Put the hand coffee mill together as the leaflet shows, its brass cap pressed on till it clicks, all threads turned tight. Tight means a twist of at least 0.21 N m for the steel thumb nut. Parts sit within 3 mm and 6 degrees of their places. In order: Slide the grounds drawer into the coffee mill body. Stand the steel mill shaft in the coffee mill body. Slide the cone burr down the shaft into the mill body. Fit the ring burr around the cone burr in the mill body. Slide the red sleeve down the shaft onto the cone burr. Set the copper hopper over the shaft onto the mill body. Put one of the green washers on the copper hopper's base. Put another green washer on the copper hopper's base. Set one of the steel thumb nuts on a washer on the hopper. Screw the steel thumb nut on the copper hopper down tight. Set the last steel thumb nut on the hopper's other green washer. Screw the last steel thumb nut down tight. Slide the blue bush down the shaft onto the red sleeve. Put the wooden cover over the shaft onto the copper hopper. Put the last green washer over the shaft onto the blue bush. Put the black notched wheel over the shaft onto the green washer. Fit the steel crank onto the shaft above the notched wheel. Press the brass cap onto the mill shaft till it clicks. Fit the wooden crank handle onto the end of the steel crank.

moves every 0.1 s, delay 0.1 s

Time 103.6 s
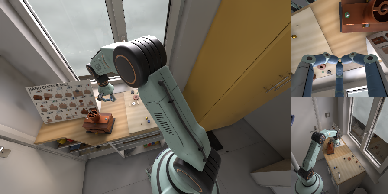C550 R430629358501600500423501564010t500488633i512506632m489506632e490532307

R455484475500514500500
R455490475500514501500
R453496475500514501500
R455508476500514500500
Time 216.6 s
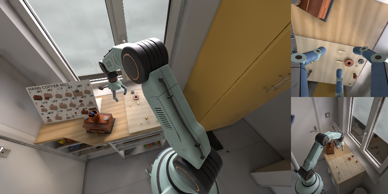C550 R448639378501600501509499600074t500455646i539522647m462522647e497537319

R529531531500502501500
R527530530500502501500
R528531530500503500500
R527531529500503500500
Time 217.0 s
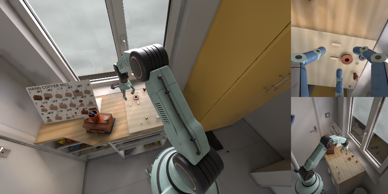C550 R460653392501600500513500599074t500455646i539522647m462522647e500546330

R526531528500502501500
R524528525500502501500
R518522519501502500500
R512515513
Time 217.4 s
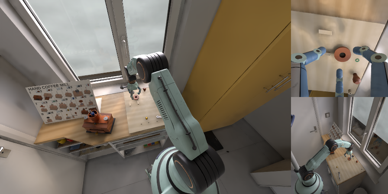C550 R471665403500600499517501599074t500455646i539522647m462522647e503556339

hold
R501501501500500500500
hold
hold
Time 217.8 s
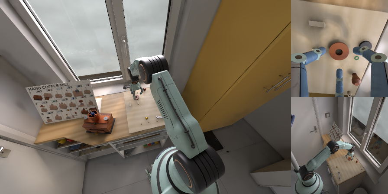C550 R473668406500600500517500599074t500455646i539522647m462522647e504558340

R499510499
R498519498
R498520498
R499514499
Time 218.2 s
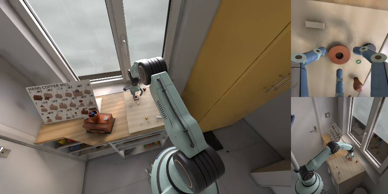C550 R473674405500600500517500599074t500455646i539522647m462522647e503561341

R500507500
hold
R500500500
hold
Rt500505500i496498500m505497500
hold
